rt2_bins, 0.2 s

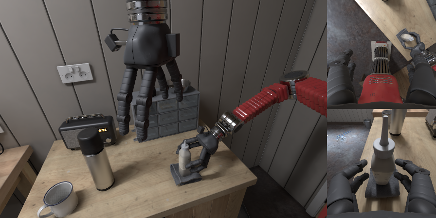R 481 -195 958, 56 64 -53, 76 -65 0, 63, tips 19 -39 146, 18 39 147, -18 39 147, -18 -40 146. L 472 3 1295, 0 0 -100, 0 -100 0, 126, tips 18 74 147, 18 -74 147, -18 -74 147, -18 74 147. Camera 325 230 1445, 44 -76 -48, -88 -47 -5

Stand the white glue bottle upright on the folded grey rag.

0 128 127 129 128 128 128 126 128 128 128 128 128 128 128 128 128 128 128 128 128 128 128 128 128 128 0 128 128 128 128 128 128 128 128 128 128 128 128
